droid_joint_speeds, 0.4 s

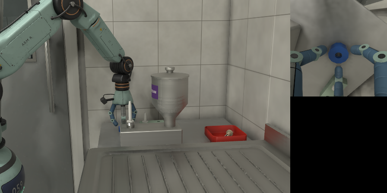R joints -46 38 93 -8 43 -44, 359 396 32, 0 0 -100, -10 100 0, 52, tips 0 -34 146, 30 17 146, -29 17 146. Torso joints 278. Base. Camera 459 -824 412, 0 98 -21, 100 0 -1

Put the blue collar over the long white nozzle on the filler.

[0.01, 0.06, 0.00, -0.01, -0.06, 0.01, 0.83, 0.000, 0.022, -0.004, -0.025, -0.014, -0.006, 0.025, -0.014, -0.009, 0.000, 0.000, 0.000, 0.000]
